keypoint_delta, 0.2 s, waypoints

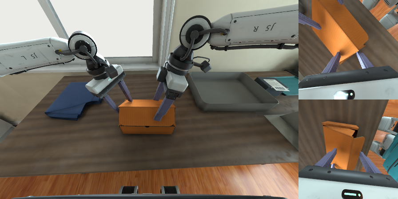R 32 311 249, -28 96 -6, -2 -7 -100, 95. L -113 347 289, 25 97 0, -52 13 -84, 66. Base. Head 0 47. Camera 1277, 0 73 68, 100 0 0

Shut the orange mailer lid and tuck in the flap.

R500505500500500490500500510 L498486504503498503494502497 E499499
